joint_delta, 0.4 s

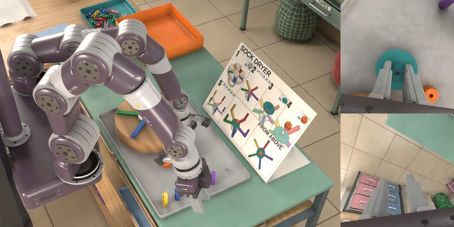R joints 46 -7 37 115 0 19 6, 297 -435 1150, 20 -21 -96, 78 63 2, 33. L joints -29 73 -5 89 30 13 120, 479 -77 902, 11 -19 -97, -87 -50 0, 23. Torso joints 862. Base. Camera -159 -1072 2247, 35 62 -71, 87 -49 1

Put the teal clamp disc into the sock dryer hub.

R499499500501499500501500 L531359506621482521487490 B500500500
